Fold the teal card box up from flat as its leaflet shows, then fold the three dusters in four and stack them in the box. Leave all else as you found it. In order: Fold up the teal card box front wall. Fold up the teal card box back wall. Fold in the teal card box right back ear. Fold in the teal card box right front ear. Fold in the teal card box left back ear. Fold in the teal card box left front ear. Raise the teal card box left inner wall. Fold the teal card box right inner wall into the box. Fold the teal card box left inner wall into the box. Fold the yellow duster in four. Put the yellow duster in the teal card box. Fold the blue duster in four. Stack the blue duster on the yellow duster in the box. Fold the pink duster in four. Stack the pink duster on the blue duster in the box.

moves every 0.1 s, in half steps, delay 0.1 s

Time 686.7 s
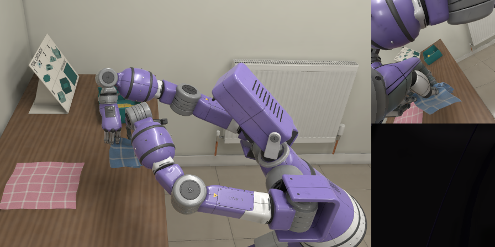C532 R454697535497599513523514404000t516537624i521550626m502547625r487547622e514667562 L474697539497599513524514404001t514466625i520450625m508451626r487452622e517684455

B501495500
B501494500
B501492500
B501489500
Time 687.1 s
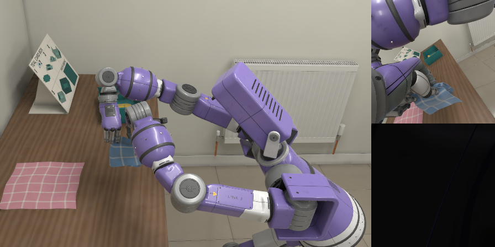C532 R453697537497599513524514404000t516537624i521550626m502547625r487547622e514667564 L473697541497599513524514404001t514466625i520450625m508451626r487452622e517684457

L502500501 B501487500
B502485500
B502483500
B502481501
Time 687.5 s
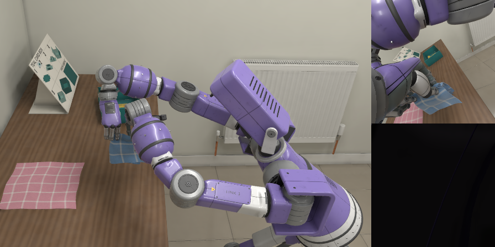C532 R453697543497599513523514404000t516537624i521550626m502547625r487547622e512667570 L472697547497599513524514404001t514466625i520450625m508451626r487452622e516684463

B502480501
B502478500
B503476500
B503474500
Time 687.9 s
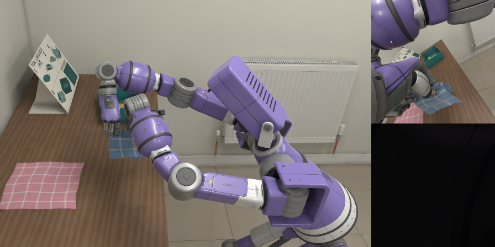C532 R451697550497599513524514404000t516537624i521550626m502547625r487547622e511667576 L471697554497599513524514404001t514466625i520450625m508451626r487452622e515684470

B503473500
B503472500
B503470501
B504468501
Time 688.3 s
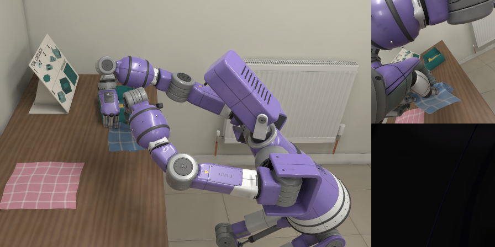C532 R449697561497599513524514404000t516537624i521550626m502547625r487547622e509667588 L469697565497599513524514404001t514466625i520450625m508451626r487452622e512684481

B504467501
B504466500
B504464500
B504463500
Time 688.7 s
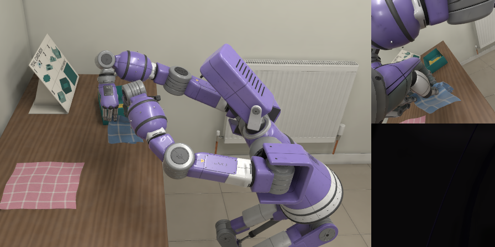C532 R446697574497599513524514404000t516537624i521550626m502547625r487547622e506667601 L466697578497599513524514404001t514466625i520450625m508451626r487452622e510684494

B504463501
B504461501
B504460501
B505459500
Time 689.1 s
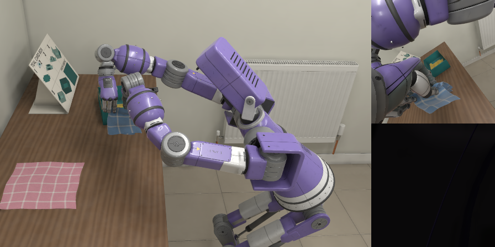C532 R442697591497599513524514404000t516537624i521550626m502547625r487547622e502667621 L462697596497599513524514404001t514466625i520450625m508451626r487452622e506684514

B505460500
B504460500
B504459501
B505458501
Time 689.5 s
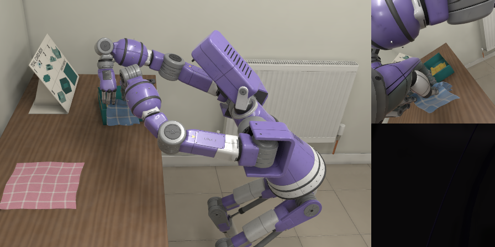C532 R439697608497599513524514404000t516537624i521550626m502547625r487547622e499667637 L459697613497599513524514404001t514466625i520450625m508451626r487452622e503684531

B505457501
B505458500
B505458500
B504458500
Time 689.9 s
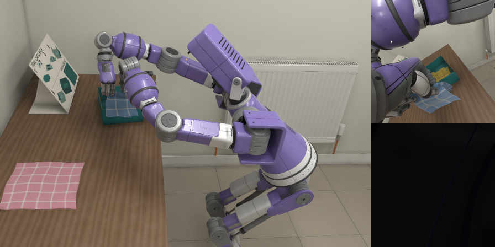C532 R435697626497599513524514404000t516537624i521550626m502547625r487547622e495667655 L455697630497599513524514404001t514466625i520450625m508451626r487452622e499684548

B504458501
B505459501
B505459501
B505459500
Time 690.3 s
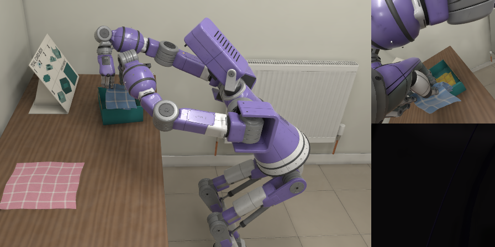C532 R432697643497599513524514404000t516537624i521550626m502547625r487547622e491667672 L452697647497599513525514404001t514466625i520450625m508451626r487452622e496684565

B504460500
B504460500
B504461501
B504461501
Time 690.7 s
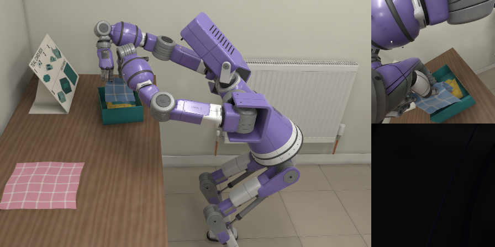C532 R429697659497599513524514404000t516537624i521550626m502547625r487547622e488667688 L448697663497599513525514404001t514466625i520450625m508451626r487452622e492684582

B504463501
B504465500
B504466500
B504467500
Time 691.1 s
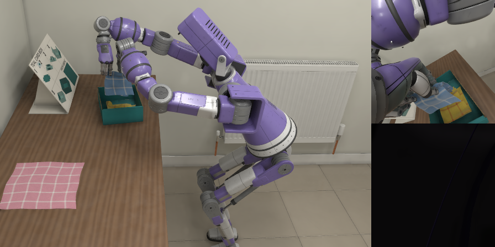C532 R426697672497599513525514404000t516537624i521550626m502547625r487547622e485667700 L445697677497599513525514404001t514466625i520450625m508451626r487452622e490684593

B504468501
B504469501
B503471500
B503473500
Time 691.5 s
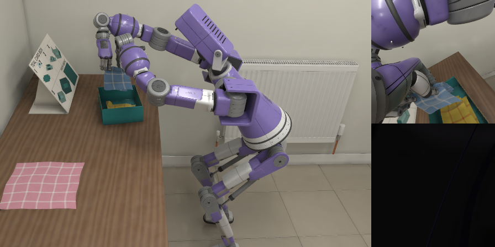C532 R422697687497599513525514404000t516537624i521550626m502547625r487547622e482667716 L442697692497599513525514404001t514466625i520450625m508451626r487452622e487684609

B503474500
B503476500
B502478500
B502479501
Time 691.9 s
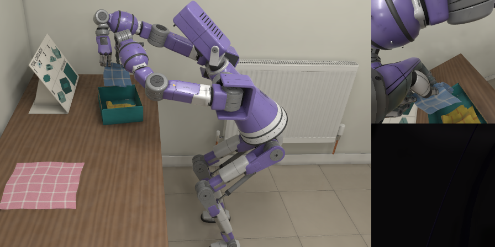C532 R420697698497599513525514404000t516537624i521550626m502547625r487547622e480667726 L440697702497599513525514404001t514466625i520450625m508451626r487452622e484684619

B502481501
B502483500
B502485500
B501487500
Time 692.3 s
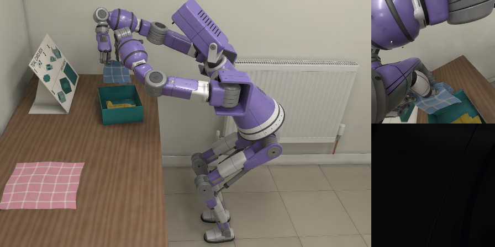C532 R418697705497599513525514404000t516537624i521550626m502547625r487547622e478667733 L438697709497599513525514404001t514466625i520450625m508451626r487452622e483684626

B501489500
B501491500
B501493500
B500495500
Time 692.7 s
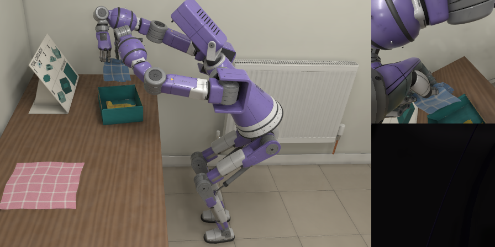C532 R418697709497599513525514404000t516537624i521550626m502547625r487547622e477667737 L437697714497599513525514404001t514466625i520450625m508451626r487452622e482684630

hold
hold
hold
hold
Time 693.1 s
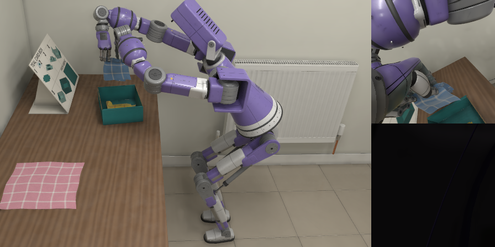C532 R418697710497599513525514404000t516537624i521550626m502547625r487547622e477667737 L437697714497599513525514404001t514466625i520450625m508451626r487452622e482684631

hold
hold
hold
hold
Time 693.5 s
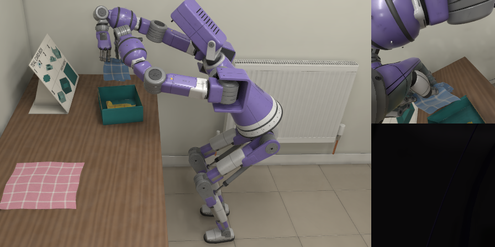C532 R418697710497599513525514404000t516537624i521550626m502547625r487547622e477667737 L437697714497599513525514404001t514466625i520450625m508451626r487452622e482684631

hold
hold
hold
hold
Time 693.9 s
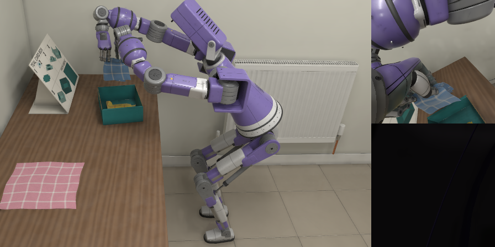C532 R418697710497599513525514404000t516537624i521550626m502547625r487547622e477667737 L437697714497599513525514404001t514466625i520450625m508451626r487452622e482684631

hold
hold
hold
hold
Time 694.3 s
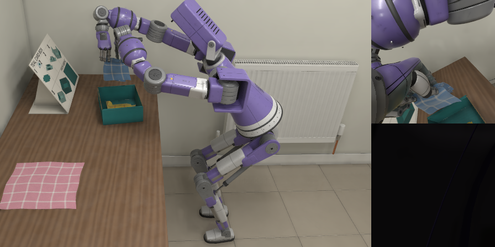C532 R418697710497599513525514404000t516537624i521550626m502547625r487547622e477667737 L437697714497599513525514404001t514466625i520450625m508451626r487452622e482684631

hold
R498504509 L498504509
R497508518 L496506519e502492514
R496512529 L494512531e504484518
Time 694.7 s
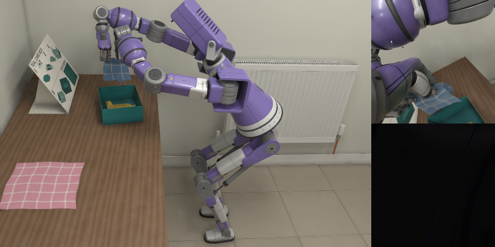C532 R417697711497599513525514404000t516537624i521550626m502547625r487547622e477667738 L437697715497599513525514404001t514466625i520450625m508451626r487452622e482683632

R494516535 L495516534e503484522
R494522531 L494522531e504486518
R494524521 L493524522e502492514
R496526512 L496526512e500496503
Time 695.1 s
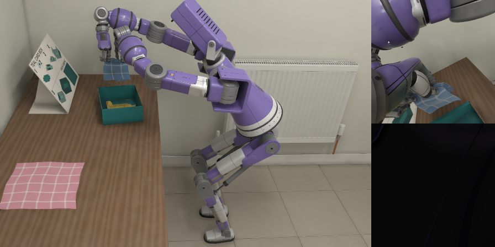C532 R416701717497599513525513404000t516537624i521550626m502547625r487547622e477670740 L436701722497599513525513404001t514466625i520450625m508451626r487452622e483680636

R499530504 L499530504e500500490
R500538500 L501536498e499502482
R501540498 L501540498e499506482
R500536497 L501536498e499510484
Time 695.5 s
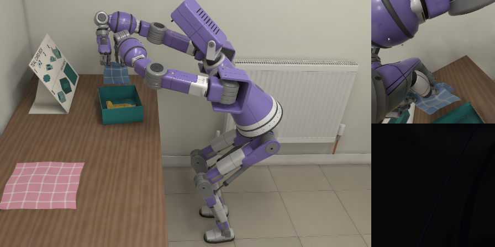C532 R416707718497599513525514404000t516537624i521550626m502547625r487547622e477672744 L436707723497599513525514404001t513466625i520450625m508451626r487452622e483680635

R500534497 L501534496e497514490
R502524491 L502526491
R504520485 L505520484
R506514475 L508514473
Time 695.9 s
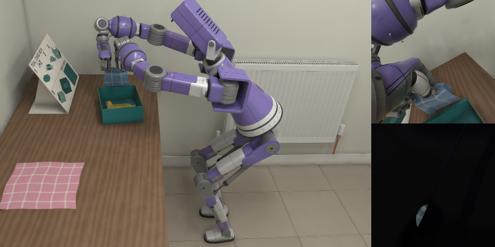C532 R416714717497599513525514404000t516537624i521550626m502547625r487547622e478676748 L436715722496599513525514404001t513466625i520450625m508451626r487452622e482683631

R509510464 L509510464
R512510461 L510510460
R510510463 L510508463
R509510464 L509510464
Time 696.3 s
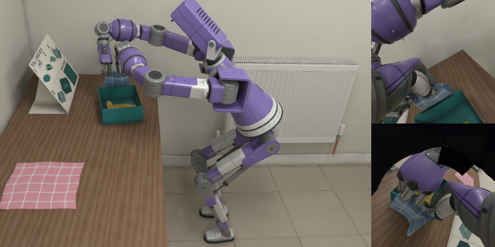C532 R418716711497599514525514404000t516537624i521550626m502547625r487547622e478677749 L438717715496599513525514404001t513466625i520450625m508451626r487452622e482685624

R509510464 L509510464e503502462
R508510466 L508510466e506502462
R508512466 L510510467e507504460
R508512466e499496494 L510512467
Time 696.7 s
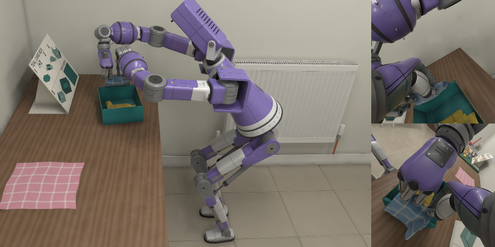C532 R420719703497599513525514404000t516537624i521550626m502547625r487547622e477678748 L440719707496599513525514404001t513466625i520450625m508451626r487452622e484686614

R508514469e498496493 L510514467
R507512470e500504497 L508514469
R509520472e498510496 L507520470498500499500
R506520472 L506522472
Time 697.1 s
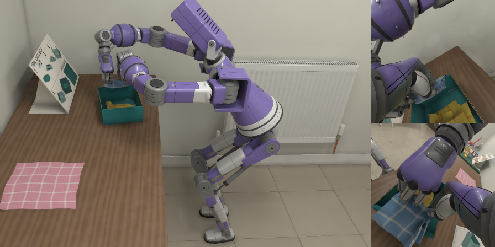C532 R422722697497599513525514404000t516537624i521550626m502547625r487547622e477678747 L441721701496599513525514404001t513466625i520450625m508451626r487452622e485687608

R506518472497500500500 L506518475498500499500
R508530473 L509530474497500498500
R505524476496500499500 L505524476
R505526476 L506526475496500499500
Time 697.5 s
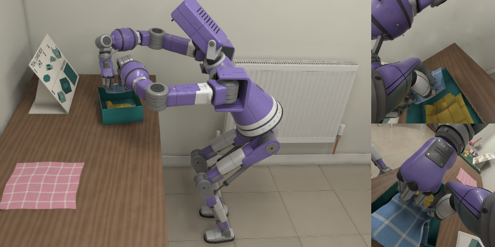C532 R423726691497599513525513404000t516537624i521550626m502547625r487547622e476680746 L443726695497599512525512404001t513466625i520450625m508451626r487452622e486689603

R507526478493500500500 L506526475494500498500
R507526478493500500500 L507528478494500498500
R506528479494500498500 L506528479494500498500
R504528478494500498500 L506528479494500498500
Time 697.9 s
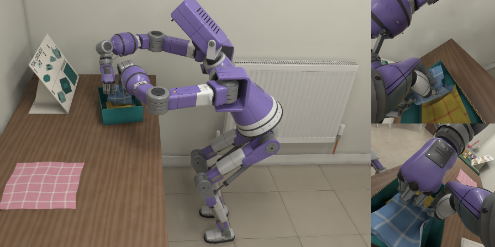C532 R425732685498600508525508404000t516537624i521550626m502547625r487547622e476685746 L444733690498600508525508404001t513466625i520450625m508451626r487452622e488692599

R504528478494500498500 L507526478494500498500
R506526479493500500500 L507526478494500498500
R506526479493500500500 L506526479494500498500
R503522482 L503522482494500498500
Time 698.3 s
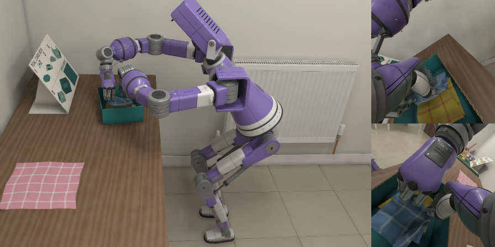C532 R426737681499600504525505403000t516537624i521550626m502547625r487547622e475688745 L445737686499600504525505403001t514466625i520451625m508451626r487452622e489694597

R502516487496498499500 L502516487
R503508492
R501502498500500500500
R500500500
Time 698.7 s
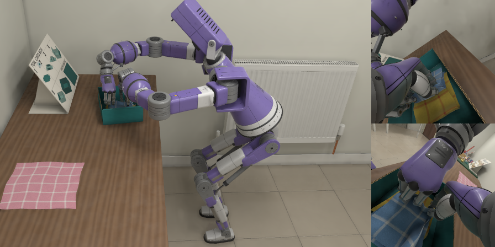C532 R427741678499600501525501403000t516537624i521550626m502547625r487547622e475691744 L446741683500600502525502403001t514466625i520451625m508451626r487452622e490695596

hold
L501500498
hold
R501502498 L501502498
